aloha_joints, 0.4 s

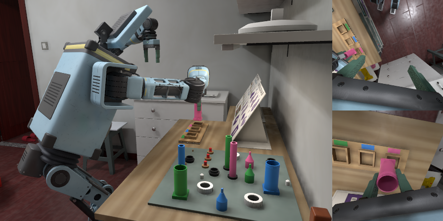R joints 110 20 -70 70 75 -101 79, 621 -137 131, 0 0 -100, 54 84 0, 41. L joints 145 24 -76 84 112 -115 68, 484 120 403, 0 0 -100, 0 100 0, 110. Torso joints 360. Base. Camera -384 -1179 476, 58 78 -24, 80 -60 -3
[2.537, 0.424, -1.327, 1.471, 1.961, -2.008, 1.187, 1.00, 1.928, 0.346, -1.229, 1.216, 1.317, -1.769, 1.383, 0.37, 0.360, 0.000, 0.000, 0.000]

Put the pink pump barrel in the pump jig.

[2.537, 0.425, -1.327, 1.472, 1.961, -2.008, 1.187, 1.00, 1.936, 0.277, -1.236, 1.107, 1.293, -1.743, 1.365, 0.28, 0.360, 0.000, 0.000, -0.001]
